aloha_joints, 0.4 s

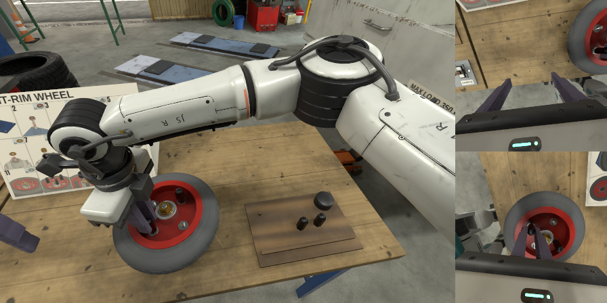R joints 96 -10 -99 82 -83 81 -162, 367 126 944, 0 0 -100, 96 -29 0, 18. L joints 115 85 -108 127 97 -95 43, 329 360 1003, 0 0 -100, 1 -100 0, 104. Torso joints 395. Base. Camera 149 -13 1364, 68 -11 -72, -16 -99 0
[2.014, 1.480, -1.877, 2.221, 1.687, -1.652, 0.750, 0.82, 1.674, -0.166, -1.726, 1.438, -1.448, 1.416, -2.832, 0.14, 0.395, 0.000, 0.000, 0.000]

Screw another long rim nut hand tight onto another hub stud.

[2.013, 1.479, -1.877, 2.220, 1.687, -1.652, 0.750, 0.82, 1.697, -0.173, -1.763, 1.433, -1.416, 1.380, -2.226, 0.07, 0.395, 0.000, 0.000, 0.000]
